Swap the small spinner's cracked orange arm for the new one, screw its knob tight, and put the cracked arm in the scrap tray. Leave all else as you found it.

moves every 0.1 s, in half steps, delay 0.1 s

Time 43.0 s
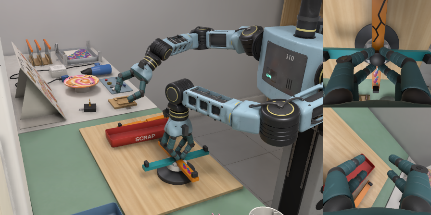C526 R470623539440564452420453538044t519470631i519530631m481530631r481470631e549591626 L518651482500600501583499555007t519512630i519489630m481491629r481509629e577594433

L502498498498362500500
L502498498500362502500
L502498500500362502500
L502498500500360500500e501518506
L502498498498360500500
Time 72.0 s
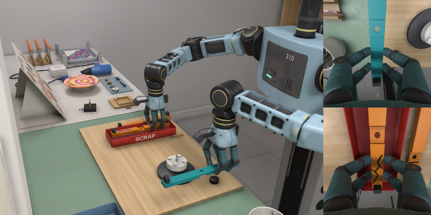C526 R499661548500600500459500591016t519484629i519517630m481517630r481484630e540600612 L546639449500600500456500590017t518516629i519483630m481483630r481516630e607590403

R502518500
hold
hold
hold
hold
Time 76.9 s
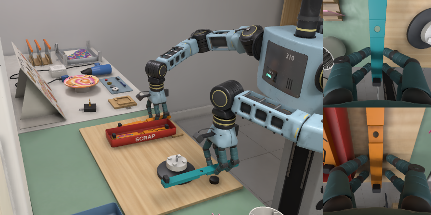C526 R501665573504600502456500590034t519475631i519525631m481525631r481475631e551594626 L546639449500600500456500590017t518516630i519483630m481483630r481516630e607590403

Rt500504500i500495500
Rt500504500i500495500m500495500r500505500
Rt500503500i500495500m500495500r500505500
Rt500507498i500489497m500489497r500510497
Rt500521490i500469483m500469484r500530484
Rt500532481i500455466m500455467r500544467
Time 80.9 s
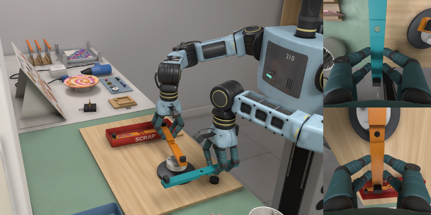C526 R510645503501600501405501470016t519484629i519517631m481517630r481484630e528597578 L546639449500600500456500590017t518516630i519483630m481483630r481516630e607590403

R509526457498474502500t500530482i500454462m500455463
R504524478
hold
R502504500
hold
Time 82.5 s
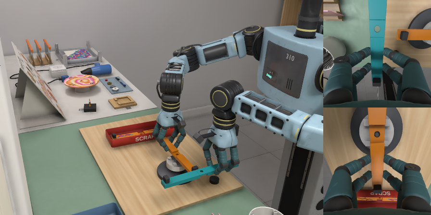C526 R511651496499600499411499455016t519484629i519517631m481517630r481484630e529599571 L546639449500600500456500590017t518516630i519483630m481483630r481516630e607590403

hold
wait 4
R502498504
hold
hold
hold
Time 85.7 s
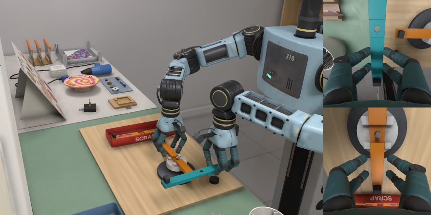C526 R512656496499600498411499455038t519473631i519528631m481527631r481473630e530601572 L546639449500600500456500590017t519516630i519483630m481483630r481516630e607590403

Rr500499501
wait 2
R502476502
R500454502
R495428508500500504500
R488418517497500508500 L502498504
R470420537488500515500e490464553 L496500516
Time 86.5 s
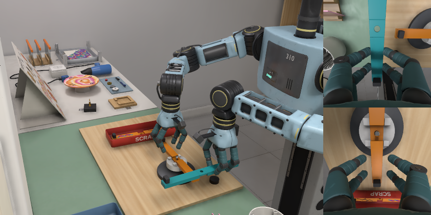C526 R511650496499600498411498455039t519472631i519528631m481528631r481471631e529599572 L546639449500600500456500590017t519516630i519483630m481483630r481516630e607590403

R450432559481500524500 L491500533
R434446576475500532500 L479504562
R425458585472500535500 L469506587
R422464588470500537500 L461508607
R420466588470500537500 L458508618
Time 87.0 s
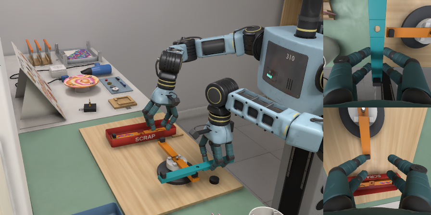C526 R501636507482597485413477457039t519472631i519528631m481528631r481472631e529594589 L543640457500600500456500590017t519516630i519483630m481483630r481516630e600591407

R422466588470500539500 L457508622
R422468588472502539500 L459512622
R423466586472502539500 L462520611502500502500
R423468584472500537500 L468530595
R429470581474500536500 L479540562
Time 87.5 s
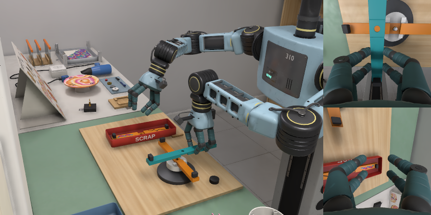C526 R483629525457583466423446466040t519472631i519528631m481528631r481472631e539593613 L534642481501600499456501590017t519516630i519483630m481483630r481516630e583594423

R436472572476500534500 L491544531
R452478555481500526500 L499534510
R468484535486500519500
R484490518
hold
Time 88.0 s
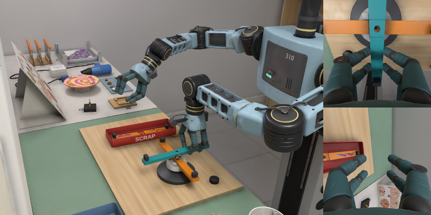C526 R470624538441566454437427476040t519472631i519528631m481528631r481472631e549590625 L531650490500600500456500590017t519516630i519483630m481483630r481516630e579597430

R500496502
R502498500
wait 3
L502498498
R505498494 L502498496
L503498494
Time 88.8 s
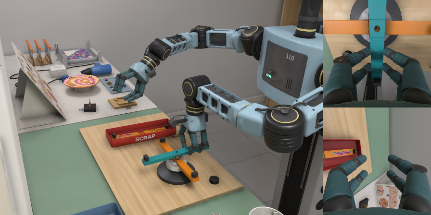C526 R469623540440564453438425477040t519472631i519528631m481528631r481472631e549590626 L531650490500600500456500590017t519516630i519483630m481483630r481516630e579597430

hold
hold
R502498498
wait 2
L504504500498498500500
L504508498
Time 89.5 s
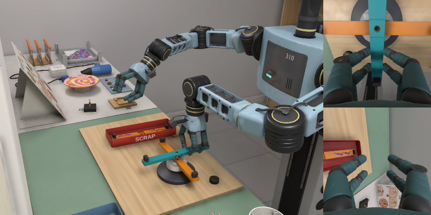C526 R469623539440564453438425477040t519472631i519528631m481528631r481472631e549590626 L531650489500600500456500590017t519516630i519483630m481483630r481516630e579597429

L504510498
L502510498
L502508498
L502508500
hold
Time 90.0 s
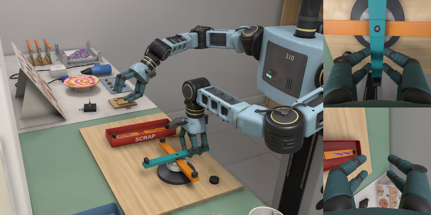C526 R469623539440564453438425477040t519472631i519528631m481528631r481472631e549590626 L531652489500600499456501590017t519516630i519483630m481483630r481516630e579598430

hold
L502500498
hold
Lt499471485
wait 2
L504500498498502500500
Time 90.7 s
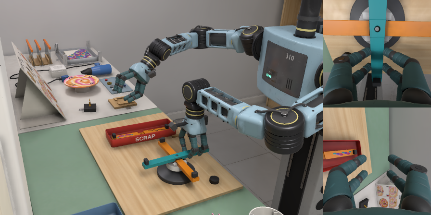C526 R469623539440564453438425477040t519472631i519528631m481528631r481472631e549590626 L531653489500600499456501590017t518516630i519484630m481483630r481516630e579598430

L504502498i500546461m500546461r500455465
L504504498
L502506498t501472485i500545462m500545462r500456466
L502508498
L502508498
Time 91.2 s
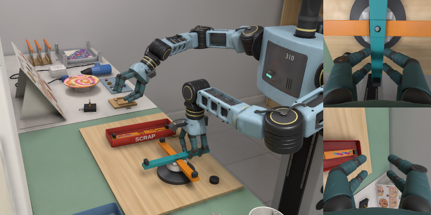C526 R469623539440564453438425477040t519472631i519528631m481528631r481472631e549590626 L531654489500600499456502590017t518517630i519484630m481483630r481516630e579598430

L502508498
L502506498
Lt500471485i500545461r500455465
hold
hold
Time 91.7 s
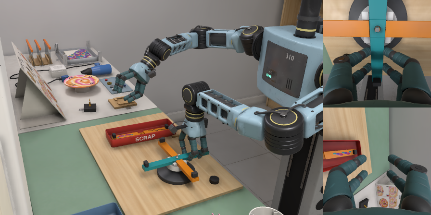C526 R469623539440564453438425477040t519472631i519528631m481528631r481472631e549590626 L531655489500600499456501590017t519517630i519484630m481484630r481516630e579599430

Lt500484494i500528485m500528485r500473486
Lt501500500i500500501m500501500r500501500
Lt500502500i500498500m500498500r500502500
Lt500504500i500496500m500496500r500504500
Lt500506500i500494500m500493500r500506500
Lt500507500i500493500m500492500r500507500
Lm500495500
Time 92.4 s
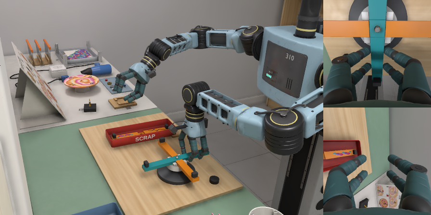C526 R469623539440564453438425477040t519472631i519528631m481528631r481472631e549590626 L531655489500600498456501590026t519521630i519480630m481479630r481521630e579599430

Lr500503500
Lm500499500
hold
Lt500500501
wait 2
L504476500t500497499i500505499m500504499r500496499
L506454499502498500500t500488496i500518495m500518495r500482495
L516438486502490502500t500494499i500508499m500508499r500492499
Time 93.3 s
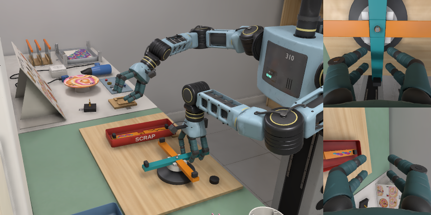C526 R469623539440564453438425477040t519472631i519528631m481528631r481472631e549590626 L531655489500600499456501590036t519526631i519474631m481474631r481526630e579599430

L529438471502480500500t500487496i500518494m500518494r500482494
L547454455502468500500t500506502i500491503m500491503r500509503
L560476442502458500500
L565494436500452500500
L565504438500450498500
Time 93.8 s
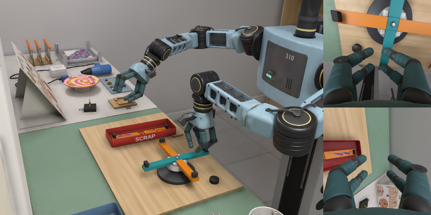C526 R469623539440564453438425477040t519472631i519528631m481528631r481472631e549590626 L537644483499600500443499582022t519520630i519482630m481482630r481518630e584595422

L556516447500450498500
L545528456500450498500
L531542471498450498500
L520552482498450498500
L511556493500454500500
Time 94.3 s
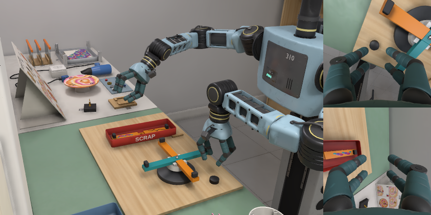C526 R469623539440564453438425477040t519472631i519528631m481528631r481472631e549590626 L547648472499600500418499557032t519524631i519476631m481476631r481524631e595598412

L504552496500460500500
L504536498500474500500
hold
hold
hold
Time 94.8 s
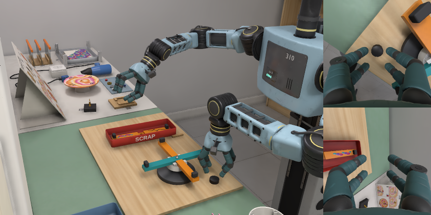C526 R469623539440564453438425477040t519472631i519528631m481528631r481472631e549590626 L548657472500600500406500535033t519524631i519476631m481476631r481524631e597602412

L502500498
hold
L502506500t500497500i500506499m500506499r500495499
L502518500t500488497i500520494m500520494r500481494
L502528500t500495499i500509498m500509498r500491498
L502534498t500501501i500497501m500497501r500502501
L502536498
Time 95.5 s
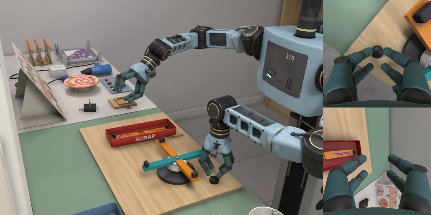C526 R469623539440564453438425477040t519472631i519528631m481528631r481472631e549590626 L548660472500600500406500534013t519517629i519488628m481488628r481513628e597603413

L502534500
L502526500
hold
hold
L502502498
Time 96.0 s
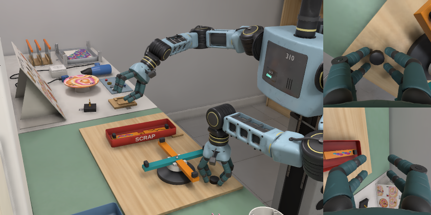C526 R469623539440564453438425477040t519472631i519528631m481528631r481472631e549590626 L548666472500600500406500534028t519522631i519478631m481478631r481521631e598605413

hold
hold
Lt500494500i500506500m500505500r500495500
hold
Lt500494500m500505500r500495500
Lt500494500i500506500m500505500r500495500
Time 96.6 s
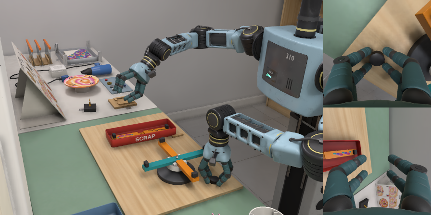C526 R469623539440564453438425477040t519472631i519528631m481528631r481472631e549590626 L548666471500600500406500534019t519517631i519482631m481482631r481518631e598605413

Li500505500m500505500r500495500
Lt500497499i500504499m500504499r500496499
Lt500493497i500510496m500511496r500490496
Lt500489495i500516493m500517493r500483493
Lt500489495i500517492m500518492r500482492
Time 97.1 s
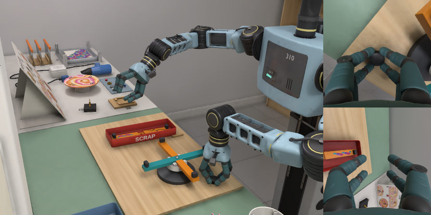C526 R469623539440564453438425477040t519472631i519528631m481528631r481472631e549590626 L548666471500600500406500534006t519511630i519489630m481487630r481513630e598605413

Li500516492m500517492r500483492
Li500514493m500515493r500484493
Lt499493497i500513494m500514493r500485493
hold
L502488500500496500500
L502470500500488500500
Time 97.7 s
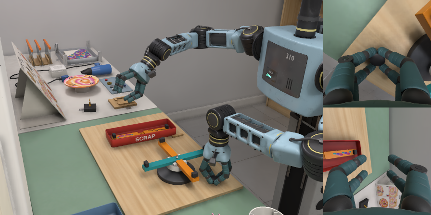C526 R469623539440564453438425477040t519472631i519528631m481528631r481472631e549590626 L548666471500600500406500534001t520508629i519491629m481489630r481511630e598605413

L502444500500480500500
L502420500500470500500
L496406502500464500500
L485404507500458500500
L462418514500456500500
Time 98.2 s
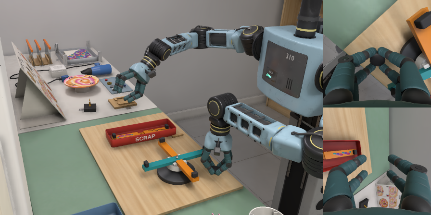C526 R469623539440564453438425477040t519472631i519528631m481528631r481472631e549590626 L548655472500600500402500520001t519508629i519491629m481489630r481511630e597602413

L435442523500456500500
L410468533500456500500
L391486539500458500500
L389498541500458500500
L393504539500460502500
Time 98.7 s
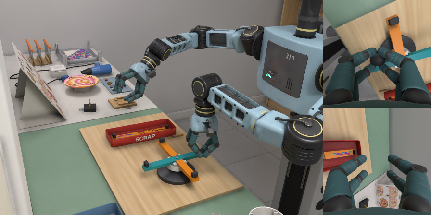C526 R469623539440565453438425477040t519472631i519528631m481528631r481472631e549590626 L534643477500600500401500488001t519508629i519491629m481489630r481511630e586598421

L416514530500462502500
L450522519500464504500
L477524508500470504500
hold
hold
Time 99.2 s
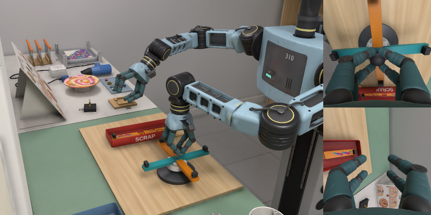C526 R469623539440565453438425477040t519472631i519528631m481528631r481472631e549590626 L518646483501600500407501462001t519508629i519491629m481489630r481511630e577598434

hold
hold
L502506500
L502512498
L502514498
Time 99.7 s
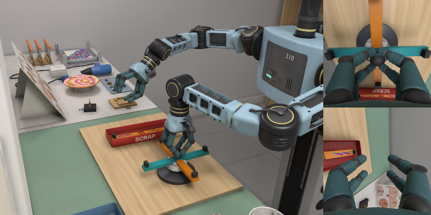C526 R469623539440564453438425477040t519472631i519528631m481528631r481472631e549590626 L518648483500600500409500459001t519508629i519491629m481489630r481511630e577598434

L502514498
L502512498
L504510498
Lt499492496i500514493m500514493r500485493
L502502500t499493497i500513494m500512494r500487494
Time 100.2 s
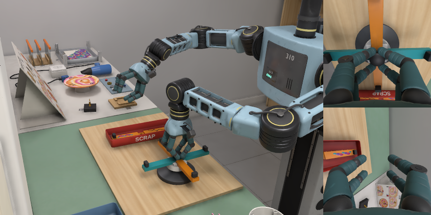C526 R469623539440564453438425477040t519472631i519528631m481528631r481472631e549590626 L518650482499600500409500459001t520508629i519491629m481490629r481510630e577599434

Lt499492497i500514494m500514494r500485494
Li500515493m500515493r500485493
Lr500484493
Lr500485493
L502502500500524500500t499494498i500512495m500512495r500488495
L502502500500566500500i500511496m500511496r500489496
L502502500500606500500t499495498i500510496m500510496r500490496
L502504500500630500500t499496499i500509497m500508497r500491497
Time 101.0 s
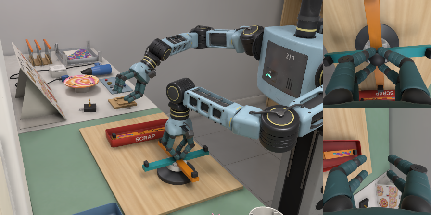C526 R469623539440564453438425477040t519472631i519528631m481528631r481472631e549590626 L518650482499600500404499471002t520508630i519491630m481490629r481510630e577599434

L502504500500640500500t499498499i500506498m500505498r500494498
L502504500500642500500t499499500i500504499m500503499r500496499
L502504500500642500500t499500500i500503499m500502499r500497499
L502504500500642500500t499501500i500502499m500501499r500498499
L502504500500644500500i500501499m500501500r500499500
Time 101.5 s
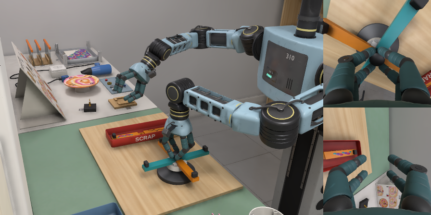C526 R469623539440564453438425477040t519472631i519528631m481528631r481472631e549590626 L518650482500600500421500561003t520509630i519489631m481489630r481511630e577596433

L502504500500644500500m500501500
L502504498500642500500t499499500i500505498m500504499r500496499
L502504498500642500500t499496499i500510497m500510497r500491497
L502504498500642500500t499493497i500514494m500514494r500487494
L502504500500642500500t499494497i500512495m500512495r500488495
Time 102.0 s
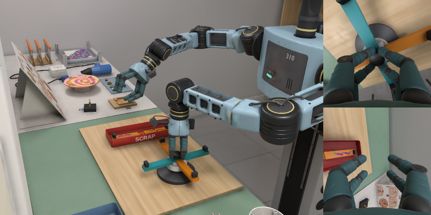C526 R469623539440564453438425477040t519472631i519528631m481528631r481472631e549590626 L518650483500600500510500600003t519509630i519489630m481489630r481511630e576593433

L502504500500642500500t499496499i500508497m500508497r500492497
L502502500500642500500t499498500i500506498m500505498r500494498
L502502500500644498500t499499500i500505498r500495498
L502504500500644498500t499499500i500504499m500503499r500496499
L502504500500642500500t499500500i500502499m500502499r500498499
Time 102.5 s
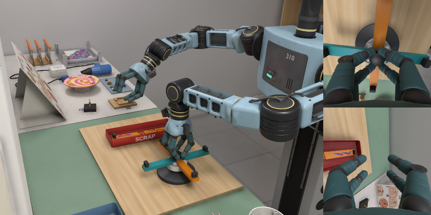C526 R469623539440564453438425477040t519472631i519528631m481528631r481472631e549590626 L518650482499600500589501545003t520508630i519490630m481489630r481511630e576591433

L502504500502642500500t499500500m500501500r500498500
L502504498502618500500t499501500i500501500m500501500r500499500
L502504498500576500500
Li500500501m500500501r500499500
Li500501500m500501500
